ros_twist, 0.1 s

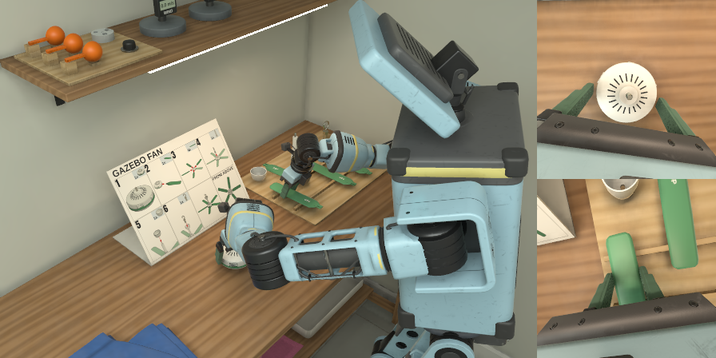R 462 -361 41, 32 -13 -94, -37 -93 0, 44. L 522 -28 35, 25 -22 -94, -65 -76 1, 109. Base. Camera 81 1058 1098, 25 -79 -57, -95 -31 0

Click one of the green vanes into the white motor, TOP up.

right_twist: {linear: {x: 0.026, y: 0.076, z: 0.114}, angular: {x: 0.03, y: -0.11, z: -0.35}}
right_gripper: {position: 0.034}
left_twist: {linear: {x: -0.007, y: 0.000, z: -0.002}, angular: {x: 0.02, y: -0.04, z: 0.00}}
left_gripper: {position: 0.069}
cmd_vel: {linear: {x: 0.000, y: 0.000}, angular: {z: 0.00}}
